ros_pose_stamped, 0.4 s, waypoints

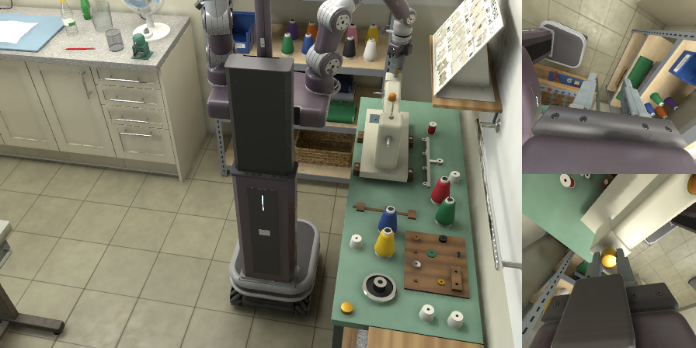R 286 -455 311, 0 0 -100, -84 54 0, 27. L 295 250 425, 14 4 -99, 97 21 14, 44. Base. Camera -1598 -351 1418, 72 18 -67, 21 -98 -4
right_pose: {position: {x: 0.2859, y: -0.4549, z: 0.3111}, orientation: {x: -0.480, y: 0.877, z: 0.002, w: 0.001}}
right_gripper: {position: 0.0268}
left_pose: {position: {x: 0.2954, y: 0.2504, z: 0.4247}, orientation: {x: 0.625, y: 0.778, z: 0.058, w: 0.041}}
left_gripper: {position: 0.0439}
base: {forward: 0.0000, left: 0.0000, turn_left: 0.000}

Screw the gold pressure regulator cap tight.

right_pose: {position: {x: 0.2860, y: -0.4561, z: 0.3104}, orientation: {x: -0.079, y: 0.997, z: 0.001, w: 0.000}}
right_gripper: {position: 0.0000}
left_pose: {position: {x: 0.2957, y: 0.2498, z: 0.4248}, orientation: {x: 0.625, y: 0.778, z: 0.058, w: 0.041}}
base: {forward: -0.0002, left: 0.0000, turn_left: 0.000}
